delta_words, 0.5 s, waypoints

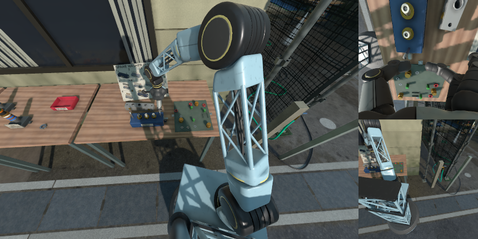R -134 657 585, 0 100 -1, -6 1 100, 32, tips 0 -29 158, 30 121 160, 0 26 160, -30 123 158. Base. Camera 1627, 0 82 57, 100 0 0

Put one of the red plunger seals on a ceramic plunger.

R right 101 down 88 away 62 tipaway 0 open 1t500500500i500503498m500500500r500503497 B500500500
